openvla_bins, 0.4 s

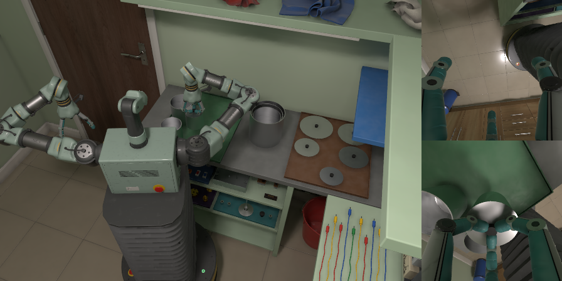R -83 -142 1727, 3 68 73, -7 73 -67, 12, tips 0 -15 131, 12 7 131, -12 6 131. L -634 -64 1634, 3 68 74, 100 -2 -2, 142, tips 0 82 147, 71 -41 147, -71 -41 147. Base. Camera 1351, -3 -68 -74

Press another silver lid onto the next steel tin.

91 103 119 130 148 150 0 128 128 128 128 128 128 128 128 128 128 128 128 128 128 128 255 128 128 128 128 128 128 128 128 128 128 128 128
